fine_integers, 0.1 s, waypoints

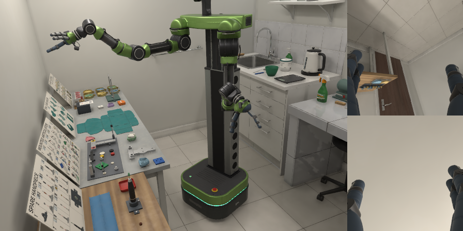R 960 -322 1497, 99 10 -10, -3 82 58, 126, tips 0 -75 146, 12 74 147, -12 74 147. L 389 562 1029, 41 46 -79, -38 87 31, 126, tips 0 75 145, 12 -74 147, -12 -74 147. Base. Camera 1514 1326 1705, -59 -70 -40, -74 67 -8
96012,-32163,149692,4344,16392,5439,12610,0,-7499,14553,1152,7378,14668,-1151,7379,14667,38865,56163,102899,-4093,25410,5552,12610,0,7516,14544,1152,-7404,14655,-1151,-7402,14656,0,0,0

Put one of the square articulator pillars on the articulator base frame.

93266,-32026,149583,3237,17681,5062,11036,0,-6280,14556,1151,6159,14671,-1152,6160,14671,38860,56173,102908,-4090,25397,5555,12610,0,7519,14542,1151,-7410,14652,-1152,-7410,14652,1,0,0
